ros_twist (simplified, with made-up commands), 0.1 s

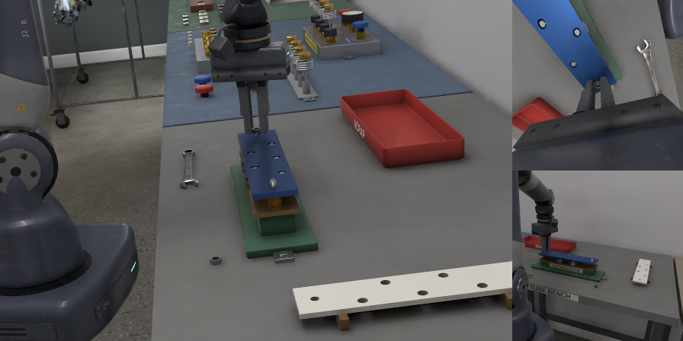R 374 170 91, 0 1 -100, -100 0 0, 12. Base. Camera 620 -1034 454, -19 92 -34, 98 17 -9

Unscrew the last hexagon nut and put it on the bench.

twist: {linear: {x: -0.001, y: 0.000, z: 0.000}, angular: {x: 0.02, y: -0.07, z: 2.00}}
gripper: {position: 0.000}
cmd_vel: {linear: {x: 0.000, y: 0.000}, angular: {z: 0.00}}
